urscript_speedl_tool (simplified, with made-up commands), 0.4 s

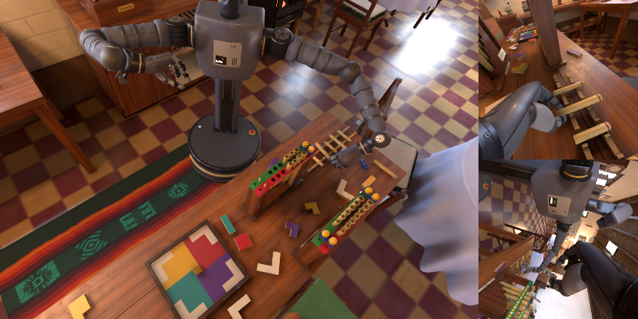R -143 609 687, 82 44 -37, 42 -2 91, 14, tips 15 27 124, 15 67 125, 6 43 74, -10 40 66, -21 39 60. L 497 950 623, -27 90 33, 77 0 64, 4, tips 15 -32 125, 16 -58 126, 6 -44 73, -10 -40 65, -21 -39 59. Base. Camera 1730, 7 84 53, 100 -8 0

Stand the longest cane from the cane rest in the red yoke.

right: speedl(in_tool([0.000, 0.000, 0.000, 0.00, 0.00, 0.00]), a=5)
right: rq_move(218)
right: set_thumb([0.000, 0.000, 0.000])
right: set_index([0.000, 0.000, 0.000])
right: set_middle([0.000, 0.000, 0.000])
right: set_ring([0.000, 0.000, 0.000])
right: set_little([0.000, 0.000, 0.000])
left: speedl(in_tool([0.002, 0.000, -0.004, 0.00, 0.00, 0.00]), a=5)
left: rq_move(255)
left: set_thumb([0.000, -0.007, -0.003])
left: set_index([0.000, 0.005, -0.003])
left: set_middle([0.000, 0.000, -0.007])
left: set_ring([0.000, 0.000, -0.007])
left: set_little([0.002, 0.000, -0.006])
set_base([0.000, 0.000, 0.000])
